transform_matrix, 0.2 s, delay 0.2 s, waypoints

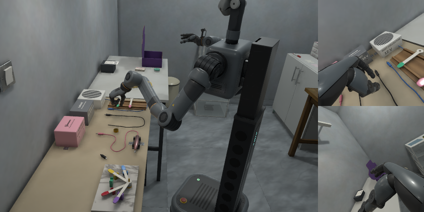R 506 -375 386, 88 40 -26, 43 -90 10, 96, tips 17 -13 122, 29 106 123, 6 107 125, -18 107 121. L 591 233 91, 3 -14 -99, -89 -46 4, 4, tips 25 -29 124, 25 -63 125, 6 -36 73, -12 -33 68. Camera -317 1296 818, 45 -76 -46, -85 -53 5
right matrix: 0.191 0.433 0.881 0.506 0.196 -0.896 0.398 -0.375 0.962 0.097 -0.256 0.386; gripper: 0.096; thumb: 0.017 -0.013 0.122; index: 0.029 0.106 0.123; middle: 0.006 0.107 0.125; ring: -0.018 0.107 0.121
left matrix: 0.456 -0.889 0.030 0.591 -0.879 -0.456 -0.137 0.233 0.136 0.036 -0.990 0.091; gripper: 0.004; thumb: 0.025 -0.029 0.124; index: 0.025 -0.063 0.125; middle: 0.006 -0.036 0.073; ring: -0.012 -0.033 0.068

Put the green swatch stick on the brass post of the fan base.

right matrix: 0.192 0.428 0.883 0.506 0.194 -0.899 0.393 -0.376 0.962 0.096 -0.255 0.385
left matrix: 0.476 -0.878 0.053 0.657 -0.867 -0.479 -0.136 0.145 0.145 0.019 -0.989 0.091; index: 0.025 -0.062 0.124; middle: 0.006 -0.036 0.074; ring: -0.013 -0.033 0.069
